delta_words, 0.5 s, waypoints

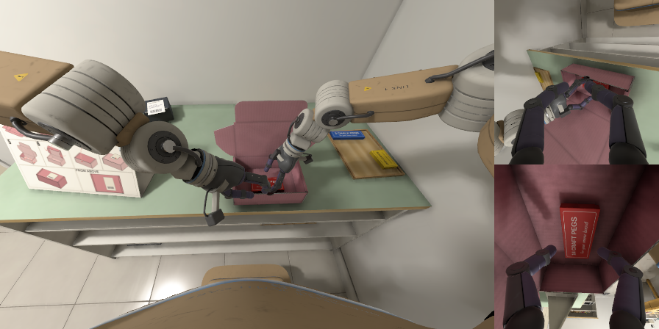R 74 472 320, -35 94 -1, 5 1 -100, 66, tips 0 -41 146, 0 42 146. L 21 341 192, 62 77 16, -78 62 3, 24, tips 0 21 146, 0 -20 147. Base. Head -2 51. Camera 523, 0 78 63, 100 0 0

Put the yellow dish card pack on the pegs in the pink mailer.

R right 6 up 71 near 15 tipnear 2 cw 8 tipright 1 open 33t500481500i500517500 L left 1 up 1 near 3 open 1t500500500i500500500 B500500500
